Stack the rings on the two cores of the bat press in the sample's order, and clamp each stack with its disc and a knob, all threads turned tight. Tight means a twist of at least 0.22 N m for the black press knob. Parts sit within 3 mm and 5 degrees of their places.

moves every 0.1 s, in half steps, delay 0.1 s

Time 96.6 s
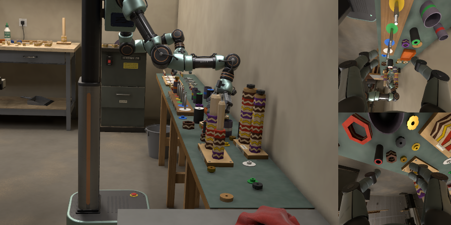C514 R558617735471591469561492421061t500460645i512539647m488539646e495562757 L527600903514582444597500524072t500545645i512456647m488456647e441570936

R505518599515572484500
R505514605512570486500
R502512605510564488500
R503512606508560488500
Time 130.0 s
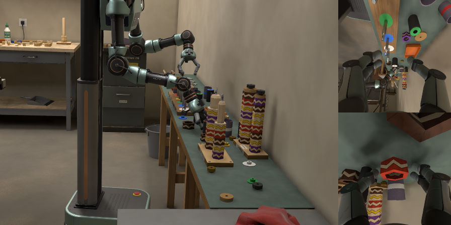C514 R553642756552582476541500591070t500456645i512543646m488543647e445577776 L535600895504582443600500507055t500537645i512465646m488465646e457570942

hold
hold
hold
R499498501t500509500i500491500m500492500
R499496501t500512500i500488500m500488500
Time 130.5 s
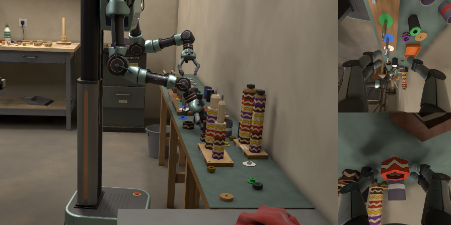C514 R553643755552582476541500591070t500456645i512543646m488543647e445577776 L535600895504582442600500507055t500537645i512465646m488465646e457570942

Rt500512500i500488500m500488500
Rt500503500i500497500m500497500
Rt500511498i500492499m500492499
Rt500522494i500485497m500485497
Rt500528491i500479495m500479495
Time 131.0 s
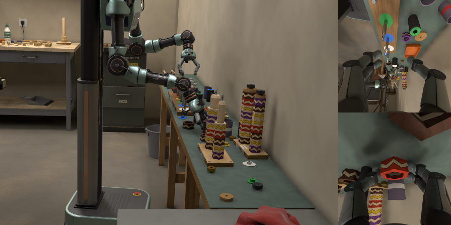C514 R553642755552582476541500591052t500465645i512534647m488534647e445577776 L535600894504582442600500507055t500537645i512465646m488465646e457570942

R499496501t500526492
R499476501t500526492i500477495m500478495
R499452501500502500500i500478495
R499422499499512501500t500525493i500479495m500479495
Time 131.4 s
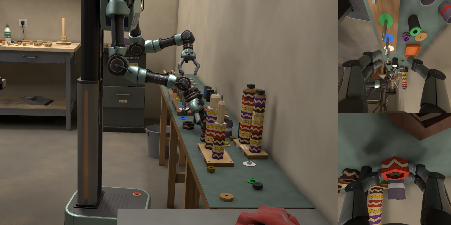C514 R553641756552582476541500591049t500467645i512534646m488534647e444577776 L535600894504582442600500507055t500537645i512465646m488465646e457570942

R499402496497522500500t500524493
R501400486496530498500i500480495m500480495
R499408476494536500500t500523493
R500412462496540501500
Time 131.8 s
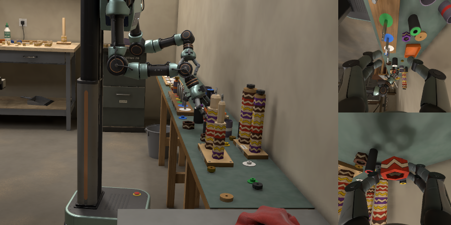C514 R553623754549581468553501585049t500467645i512534646m488534647e445577776 L535600895504582442600500507055t500537645i512465646m488465646e457570942

R499418452497540500500
R501420439499538499500
R501418431499536499500
R500416424499536499500
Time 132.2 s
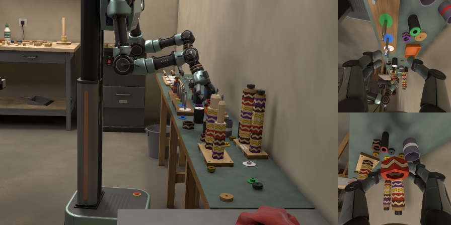C514 R552608746539581456572503569049t500467645i512534646m488534647e452576773 L535600895504582442600500507055t500537645i512465646m488465646e457570942

R500416421499534499500
R502420419499532499500
R502426419500530500500
R499428414500530500500
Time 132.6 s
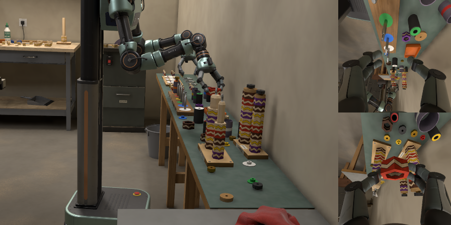C514 R553589728526580446589502546049t500467645i512534646m488534647e462569759 L535600894504582442600500507055t500537645i512465646m488465646e457570943

R499430411501530499500
R498440407501530499500
R497450402501530499500
R495468406501526499500
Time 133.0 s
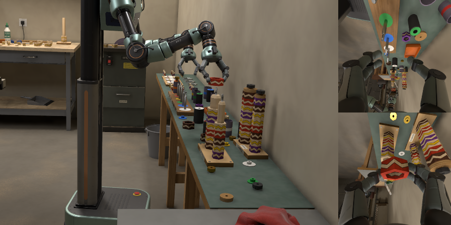C514 R552576709514580442597502526049t500467645i512534646m488534647e470559745 L535600894504582443600500507055t500537645i512465646m488465646e456570943

R493484416503520497500
R494496432503516497500
R495500453501510499500
R495500477
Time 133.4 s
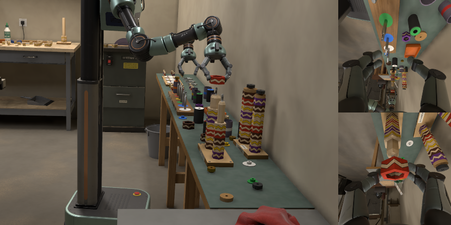C514 R551572691506582442599500510049t500467645i512534646m488534647e473550737 L535600894504582443600500507055t500537645i512465646m488465646e456570943

hold
hold
R497498503
hold
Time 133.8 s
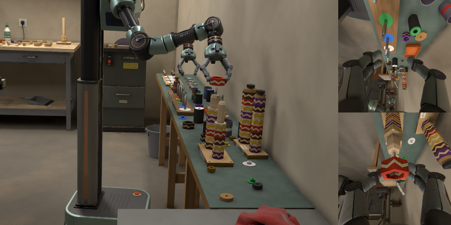C514 R551572688505582442600500508049t500467645i512534646m488534647e473549736 L535600894504582443600500507055t500537645i512465646m488465646e456570943

hold
hold
R498496504
hold
hold
